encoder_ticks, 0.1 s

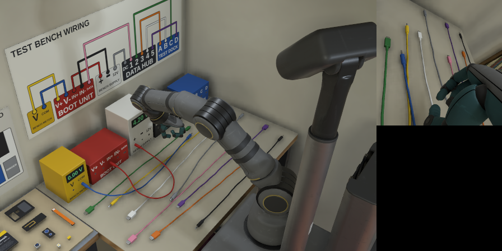R joints -23 39 -33 80 -9 83 127, 491 -85 78, 9 1 -100, -65 -75 -7, 3, tips 15 28 90, 15 51 92, 5 36 62. Torso joints 502. Base. Camera -226 787 995, 48 -64 -61, -79 -61 2
1790,2488,1674,2955,1945,2996,3498,3,15,28,90,15,51,92,5,36,62,502,0,0,2048

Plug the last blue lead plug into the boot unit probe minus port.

1902,2566,1649,2851,2060,3088,3605,3,15,28,90,15,51,92,5,36,62,502,0,0,2048
